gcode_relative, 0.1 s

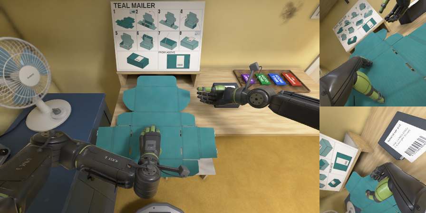R 566 -176 987, 29 95 -12, 62 -28 -74, 40, tips 15 19 124, 21 74 126, 4 74 125, -12 75 122, -28 77 109. L 378 17 860, 40 0 -92, -92 1 -40, 96, tips 15 12 123, 21 -106 124, 4 -107 125, -13 -107 122, -28 -104 102. Base. Head 0 49. Camera 101 -2 1409, 66 0 -75, 0 -100 0

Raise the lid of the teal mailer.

T2 G91 G1 X0.2 Y0.1 Z-2.5 A0.1 B-3.3 C0.0 S96.0
